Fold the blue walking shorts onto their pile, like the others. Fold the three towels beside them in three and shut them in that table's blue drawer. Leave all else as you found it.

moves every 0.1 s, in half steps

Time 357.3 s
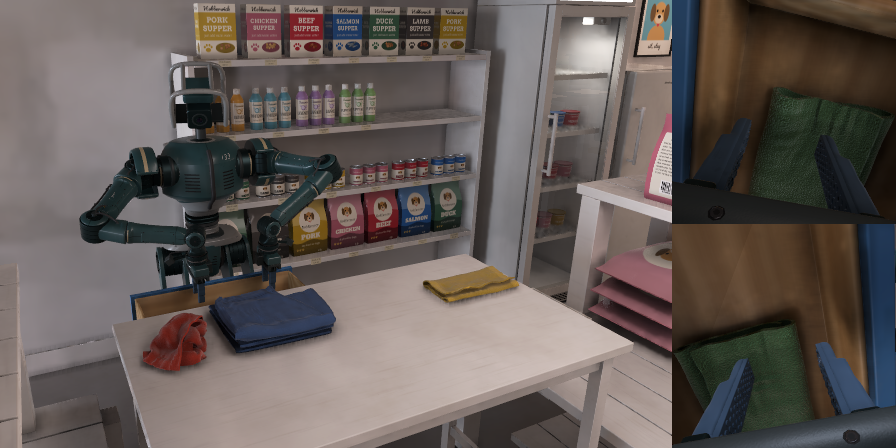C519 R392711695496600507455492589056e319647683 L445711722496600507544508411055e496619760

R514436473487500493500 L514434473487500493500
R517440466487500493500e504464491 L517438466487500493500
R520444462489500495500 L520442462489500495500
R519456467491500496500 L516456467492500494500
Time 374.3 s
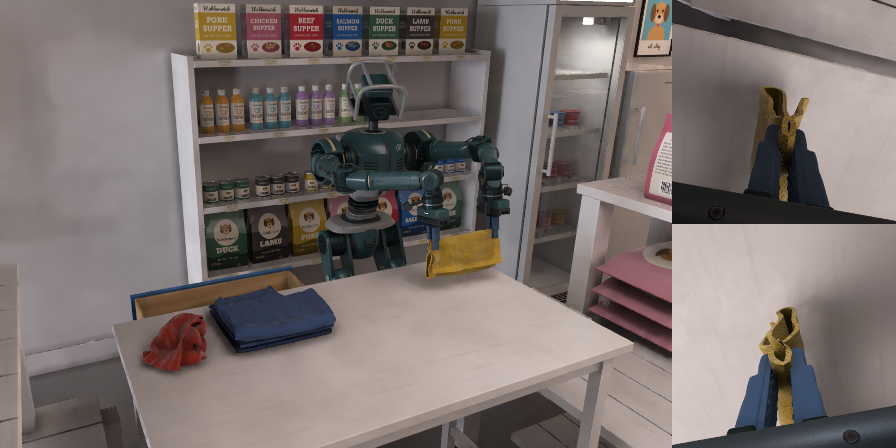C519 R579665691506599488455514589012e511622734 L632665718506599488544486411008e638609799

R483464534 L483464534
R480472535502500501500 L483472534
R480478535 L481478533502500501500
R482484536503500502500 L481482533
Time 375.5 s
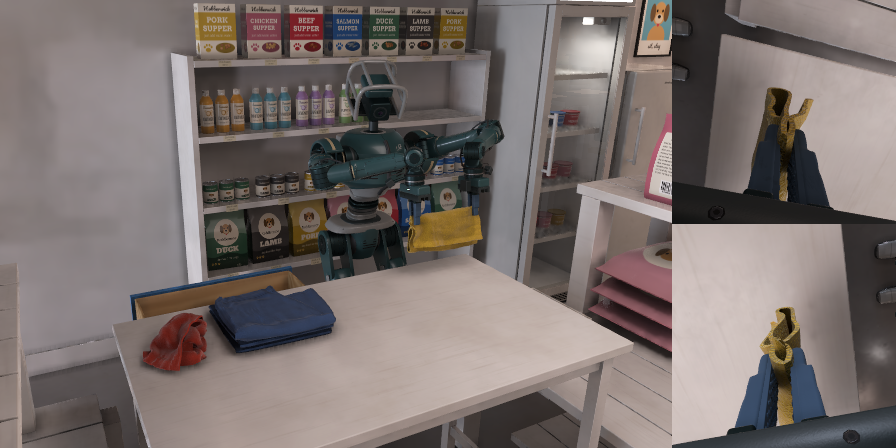C519 R567654715505599491455510589012e492619732 L620654742505600491545490411008e650597814

R479498539e476494500 L480496538
R485498531e484486501 L484498530
R489500522502500501500e484488501 L489500522502500501500
R495500511e494492501
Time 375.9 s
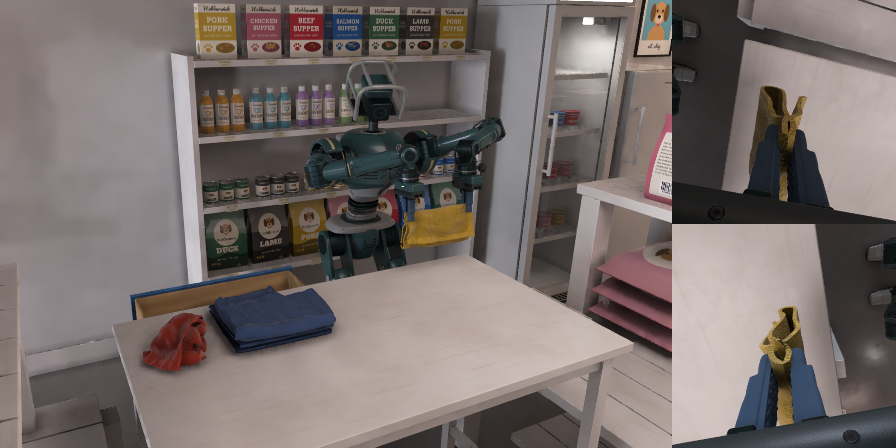C519 R564654722504600492455509589012e488618732 L616654749505600492545491411008e652596818

R498500503 L499500502
hold
hold
hold
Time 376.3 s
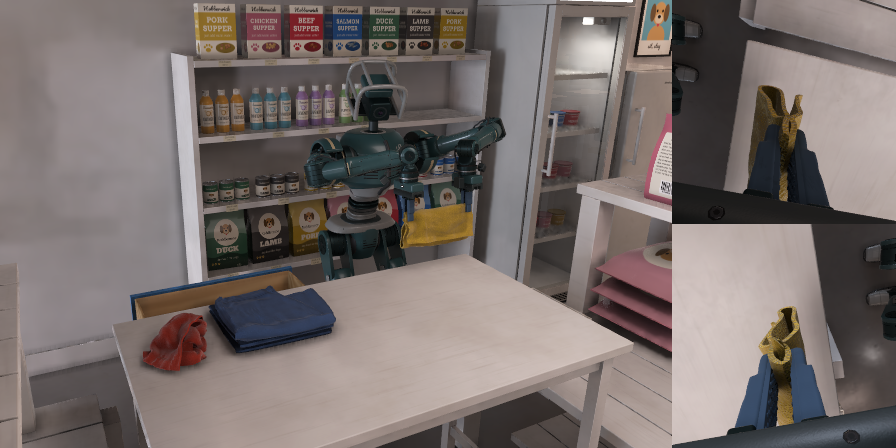C519 R563654723504600492455509589012e488617732 L616654749504600492545491411008e652596818

hold
hold
hold
hold
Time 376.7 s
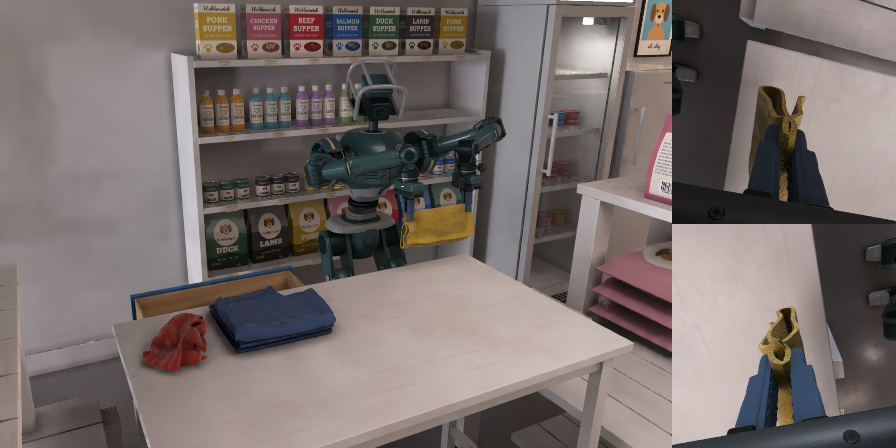C519 R563654723504600492455509589012e488617732 L616654749504600492545491411008e652596818

hold
hold
hold
hold
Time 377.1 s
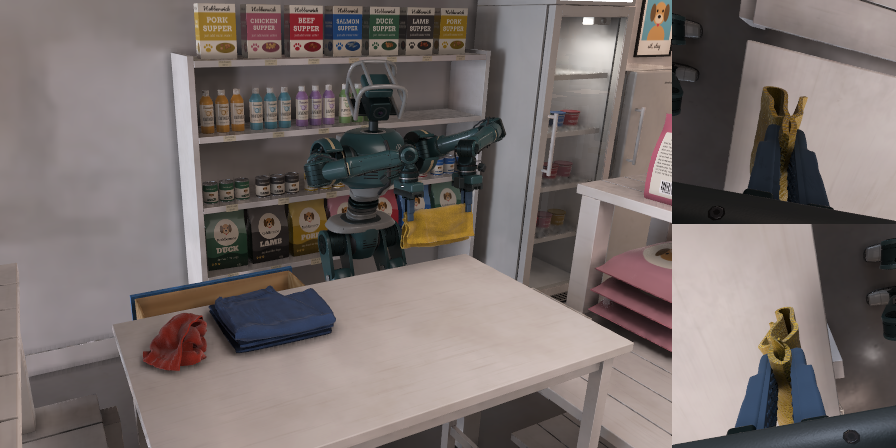C519 R563654723504600492455509589012e488617732 L616654749504600492545491411008e652596818

hold
hold
hold
hold
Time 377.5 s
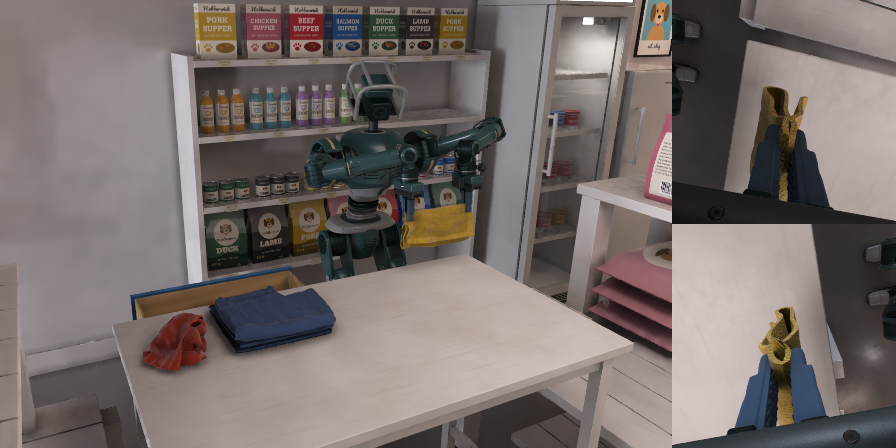C519 R563654723504600492455509589012e488617732 L616654749504600492545491411008e652596818

hold
hold
B500498500
B499496500
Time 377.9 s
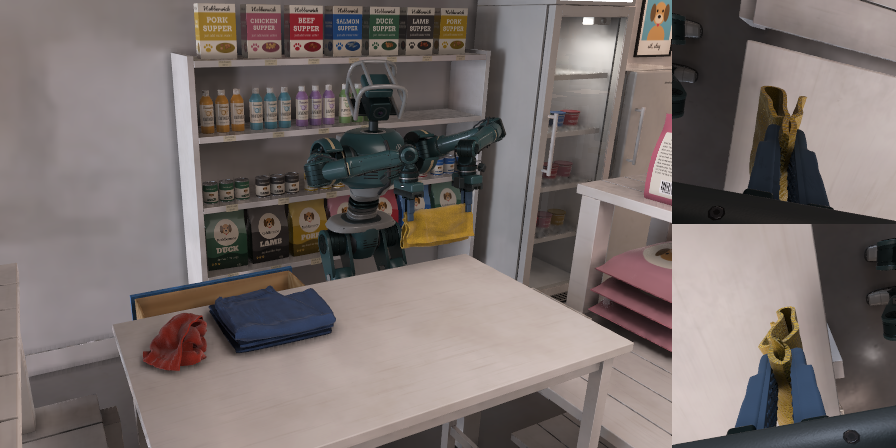C519 R563654723504600492455509589012e488617732 L616654749504600492545491411008e651596818

B499493500
B499491500
B499489500
B498487500
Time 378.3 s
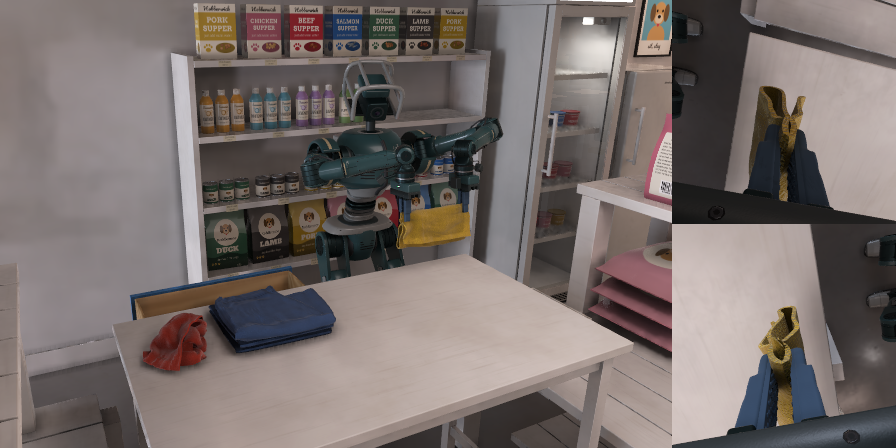C519 R560654721504600492455509589012e484617731 L613654748504600492545491411008e648596817

B498485500
L499498502 B497482500
B497480500
B497479501
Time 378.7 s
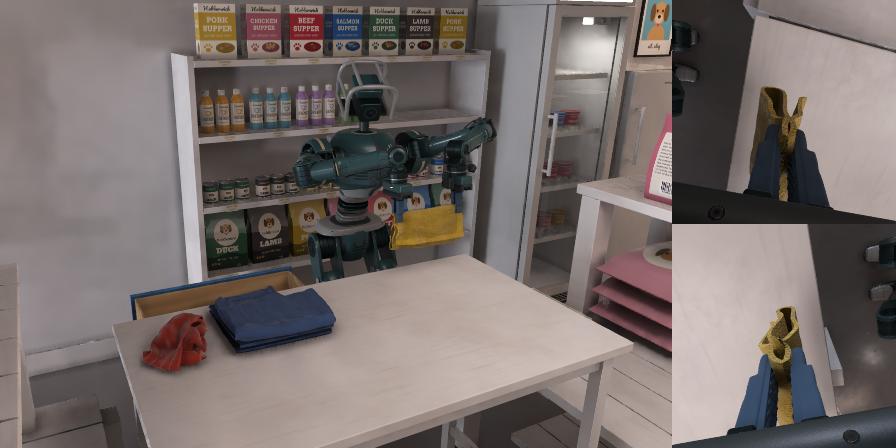C519 R553654719504600492455509589012e477617728 L606654746504600492545491411008e641596815

B497477501
B497475500
B496473500
B496472500
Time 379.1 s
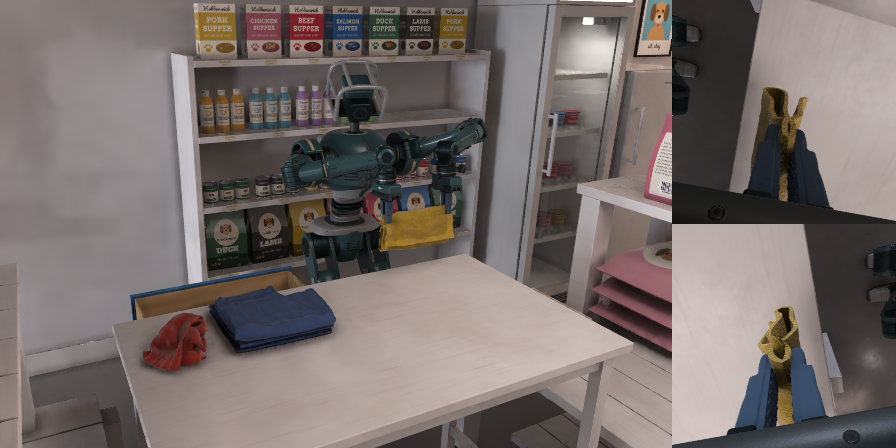C519 R543654716504600492455509589012e468617725 L596654743504600492545491411008e631596812

B496470501
B496468500
B495467500
B495465500
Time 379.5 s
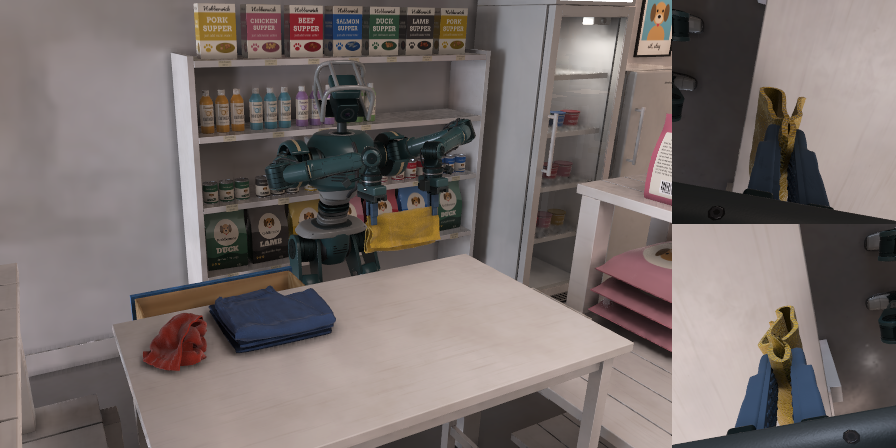C519 R531654712504600492455509589012e455617721 L583654739504600492545491411008e619596807

B495464501
B495463501
B495462501
B495461500
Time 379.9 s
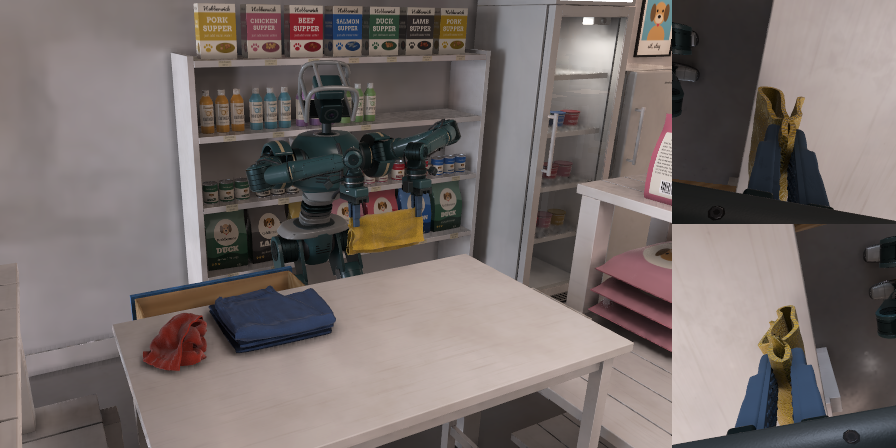C519 R516654707504600492455509589012e441617716 L569654734504600492545491411008e604596803

B495461500
B494460500
B494459501
B494458501
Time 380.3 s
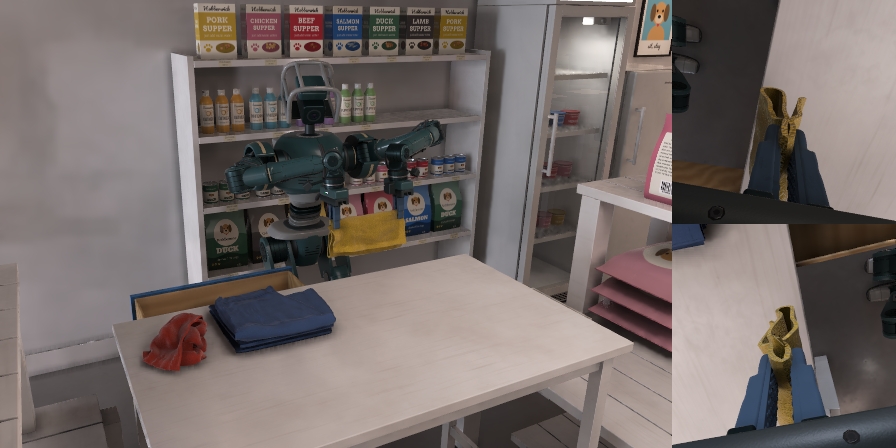C519 R500654701504600492455509589012e425617710 L553654729504600492545491411008e588596797

B494458501
B494458500
B494458500
L500500500 B495458500
